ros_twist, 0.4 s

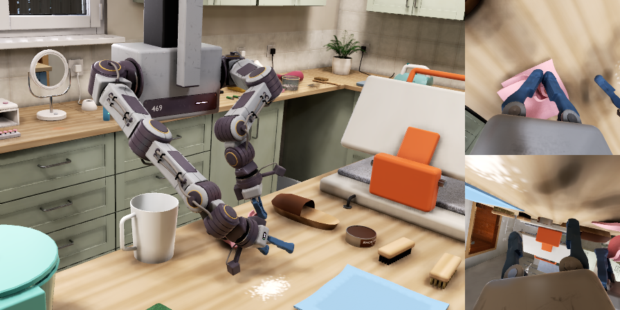R 560 -55 52, 23 82 -53, -90 -3 -44, 72. L 422 23 69, 28 27 -92, 70 -72 0, 0. Base. Camera 1371 -933 671, -71 63 -31, 65 76 6

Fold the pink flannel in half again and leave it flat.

right_twist: {linear: {x: 0.000, y: 0.000, z: 0.000}, angular: {x: 0.00, y: 0.00, z: 0.00}}
right_gripper: {position: 0.072}
left_twist: {linear: {x: -0.010, y: 0.002, z: 0.020}, angular: {x: -0.13, y: 0.14, z: 0.00}}
left_gripper: {position: 0.001}
cmd_vel: {linear: {x: 0.000, y: 0.000}, angular: {z: 0.000}}
